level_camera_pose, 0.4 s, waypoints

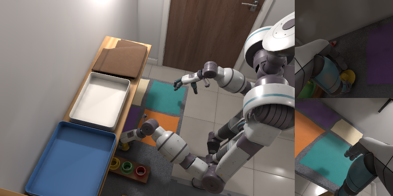R 321 1409 1071, 0 100 0, -97 0 23, 119, tips 21 -14 152, 30 130 154, 6 130 155. L -81 1484 689, -13 99 -3, 96 14 25, 35, tips 21 -30 153, 29 -85 155, 6 -86 154. Base. Camera 1522, 3 82 58, 100 -4 0
R580852518500600500403500523119t500500500i500500500m500500500 L480871422487599497596514525035t500500500i500500500m500500500 B500500500

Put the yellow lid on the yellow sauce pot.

L480872422486599497596514525034i501500500
